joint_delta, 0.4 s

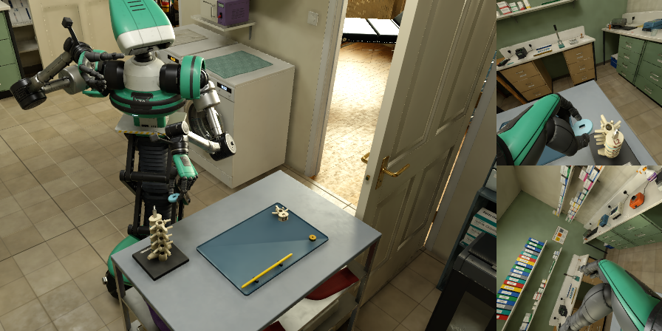R joints 92 32 -50 106 -128 57 -38, 512 45 701, 27 96 10, 94 -24 -24, 96, tips 15 -12 123, 21 106 124, 4 106 125, -13 107 122, -28 104 102. L joints 31 25 -17 116 8 -100 74, 541 217 270, 29 -28 -92, -69 -72 0, 15, tips 15 -27 124, 14 -69 125, 6 -45 63, -10 -43 56, -22 -42 51. Torso joints 342. Base. Camera 1694 485 1190, -83 -2 -56, -5 100 5

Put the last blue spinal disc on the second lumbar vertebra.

R499500500501499499500500 L526469452482483495521485t500487496i502514496m500500500r500500500l500500500 B500500500
